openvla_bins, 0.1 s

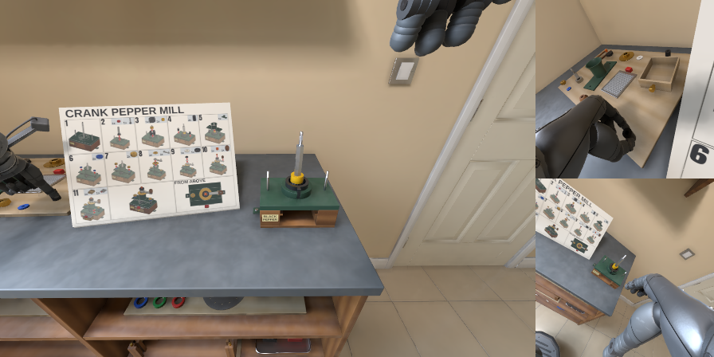R 89 -61 66, 0 87 50, 0 -50 87, 96, tips 15 -12 123, 21 106 124, 4 106 125, -13 107 122, -28 104 102. L -586 36 527, 13 71 69, 87 25 -42, 4, tips 15 -33 124, 16 -59 126, 7 -44 68, -10 -40 61, -21 -40 55. Base. Head 0 17. Camera 367, 0 -86 -52

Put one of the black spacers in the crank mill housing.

128 128 128 128 128 128 255 128 128 128 128 128 128 128 128 128 128 128 128 128 128 128 128 130 129 128 128 128 0 128 128 128 128 128 128 128 128 128 128 128 128 128 128 128 128 128 128 128 128
